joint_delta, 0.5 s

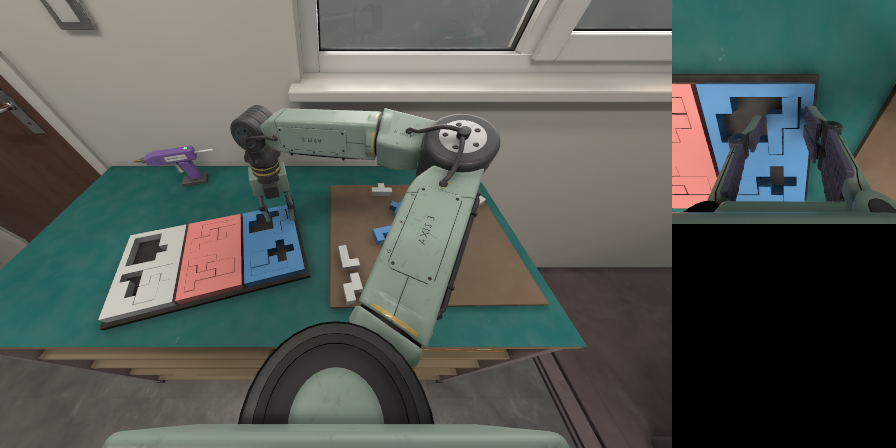R joints 36 108 -89 110 -73 84 58, 661 161 52, 0 0 -100, 27 -96 0, 51. Torso joints 592. Base. Head 0 50. Camera 233 0 517, 64 0 -77, 0 -100 0

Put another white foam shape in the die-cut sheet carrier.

R552514532501522526448524 B500500500 E501500
